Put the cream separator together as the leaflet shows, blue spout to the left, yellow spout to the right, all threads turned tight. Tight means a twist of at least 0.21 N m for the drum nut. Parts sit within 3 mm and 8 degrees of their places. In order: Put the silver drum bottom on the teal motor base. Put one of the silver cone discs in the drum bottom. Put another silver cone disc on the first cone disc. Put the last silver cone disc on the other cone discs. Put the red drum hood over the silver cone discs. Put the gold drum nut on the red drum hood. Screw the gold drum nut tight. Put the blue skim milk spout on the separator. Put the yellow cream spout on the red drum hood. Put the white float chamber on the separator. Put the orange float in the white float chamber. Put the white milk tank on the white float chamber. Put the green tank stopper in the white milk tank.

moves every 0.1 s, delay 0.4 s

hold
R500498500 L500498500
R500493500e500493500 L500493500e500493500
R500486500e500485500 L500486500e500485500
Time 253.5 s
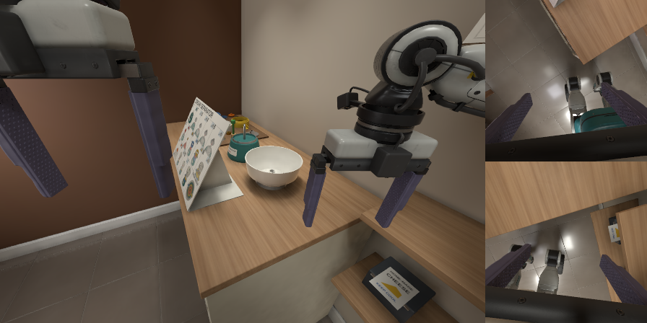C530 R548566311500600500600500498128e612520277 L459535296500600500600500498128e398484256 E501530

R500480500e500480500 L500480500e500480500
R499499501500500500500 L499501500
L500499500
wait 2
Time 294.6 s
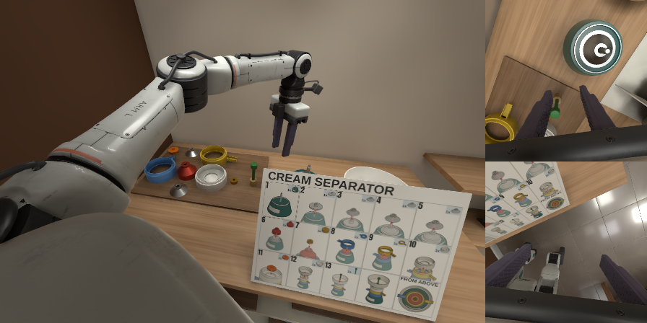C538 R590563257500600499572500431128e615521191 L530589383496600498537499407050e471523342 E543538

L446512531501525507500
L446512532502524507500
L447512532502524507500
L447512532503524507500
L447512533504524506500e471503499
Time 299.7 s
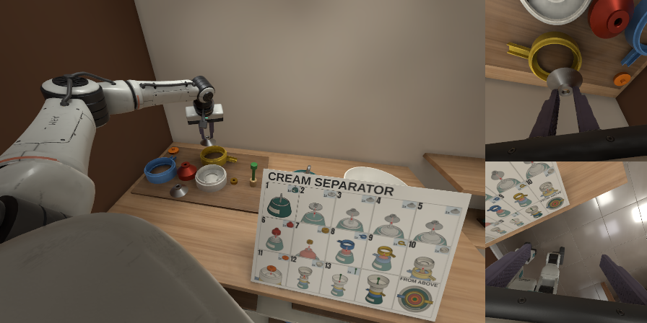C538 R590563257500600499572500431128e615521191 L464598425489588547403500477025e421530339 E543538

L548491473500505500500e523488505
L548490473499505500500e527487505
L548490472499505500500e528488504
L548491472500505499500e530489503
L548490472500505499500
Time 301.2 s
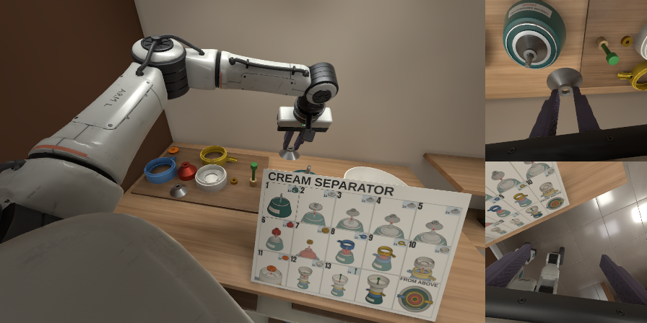C538 R590563257500600499572500431128e615521191 L544582378503588548400500507025e467515341 E543538

hold
L500500500
hold
L500500500
hold
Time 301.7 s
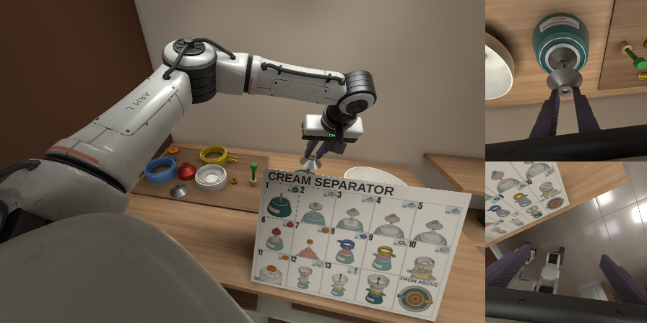C538 R590563257500600499572500431128e615521191 L557585370506588548401500513025e478516338 E543538

hold
L499499500
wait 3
L500507499
L500514498
L500520499
L500523499
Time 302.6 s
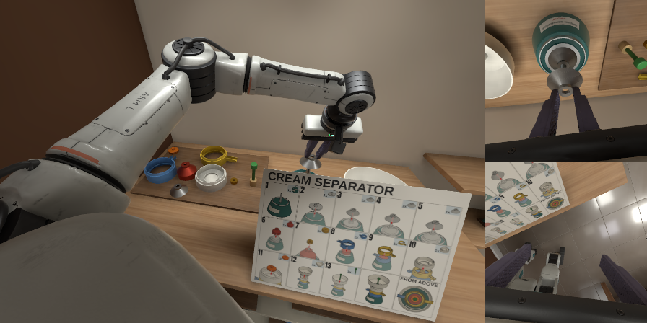C538 R590563257500600499572500431128e615521191 L557585370507588548401500514025e478516338 E543538

L500523499
L500522499
L500517500e503505500
L500512500499500500521
L500506500
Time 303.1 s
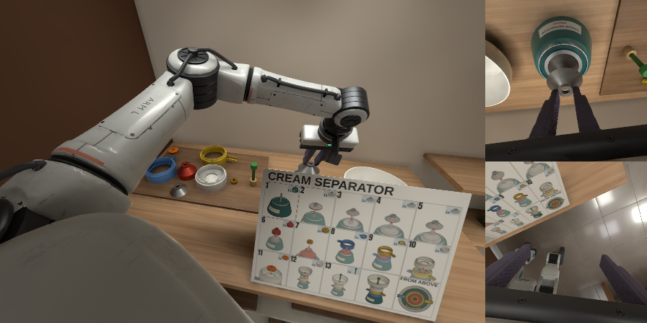C538 R590563257500600499572500431128e615521191 L557593370506588548401500513025e479520339 E543538

L500503500500500500500
hold
hold
hold
hold
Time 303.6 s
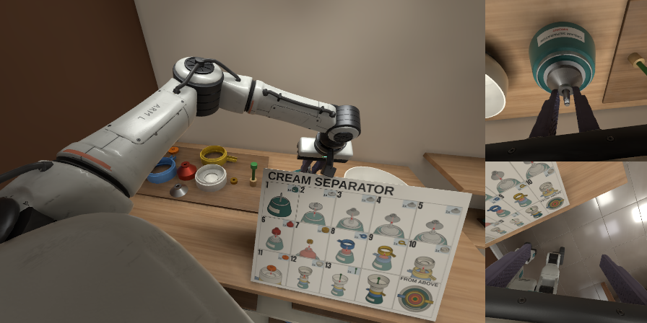C538 R590563257500600499572500431128e615521191 L557601370506588547401500513025e480523340 E543538

hold
L500491500
L499481500
L498471500500498500500
L494467501500494500504
L483473506499487500500
L469484510499480501500e491490500
